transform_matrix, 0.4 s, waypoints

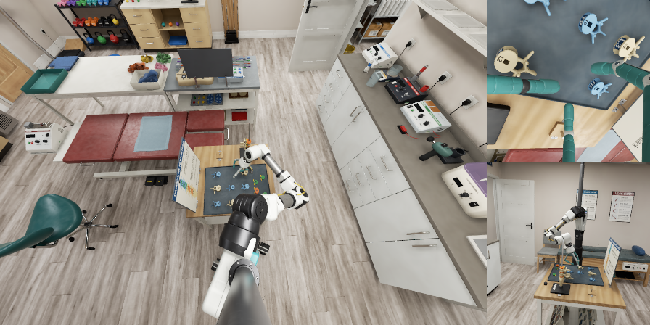R 227 -534 920, 35 14 -93, 86 35 37, 53, tips 0 -18 168, 35 20 200, -35 20 200. Base. Head -69 61. Camera -8 -73 2031, 17 -44 -88, -94 -35 0
matrix: -0.379 0.858 0.346 0.227 0.925 0.352 0.139 -0.534 -0.002 0.373 -0.928 0.920; gripper: 0.053; thumb: 0.000 -0.018 0.168; index: 0.035 0.020 0.200; middle: -0.035 0.020 0.200
base: 0.000 0.000 0.000
head: -1.208 1.072

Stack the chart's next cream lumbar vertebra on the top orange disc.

matrix: -0.380 0.856 0.349 0.319 0.925 0.352 0.143 -0.396 -0.001 0.377 -0.926 0.860; index: 0.035 0.019 0.199; middle: -0.035 0.020 0.199
